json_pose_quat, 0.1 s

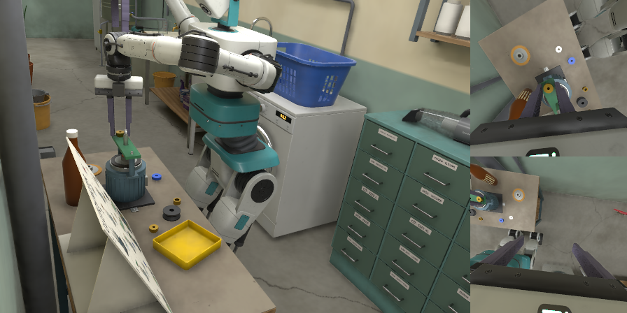R 340 -278 1206, 0 0 -100, 0 -100 0, 128. L 433 92 959, -1 0 -100, -95 30 1, 33. Base. Camera 699 1192 1432, -47 -77 -43, -87 48 11
{"right": {"position": [0.340, -0.278, 1.206], "rotation": [0.000, -1.000, 0.001, 0.000], "gripper": 0.128}, "left": {"position": [0.433, 0.092, 0.959], "rotation": [0.002, 0.593, -0.805, -0.002], "gripper": 0.033}, "base": [0.000, 0.000, 0.000]}

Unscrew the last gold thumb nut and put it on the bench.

{"left": {"rotation": [0.002, 0.388, -0.922, -0.003]}}
